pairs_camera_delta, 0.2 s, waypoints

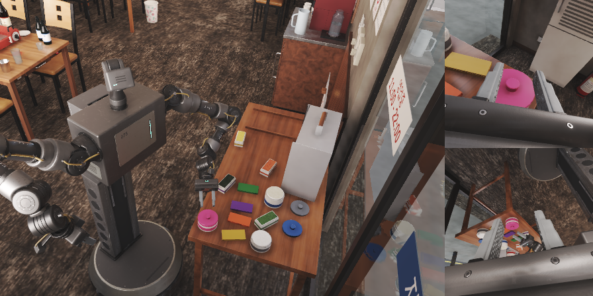R -448 294 1170, 19 44 88, -82 -42 39, 46. L -68 262 1662, 8 86 -50, -99 2 -13, 44. Base. Camera 1411, 7 -75 -66

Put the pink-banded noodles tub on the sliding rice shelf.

R: position x=+0 y=+0 z=+0 | L: position x=+1 y=+27 z=+7 | base forward=+0 left=+0 turn_left=+0.0
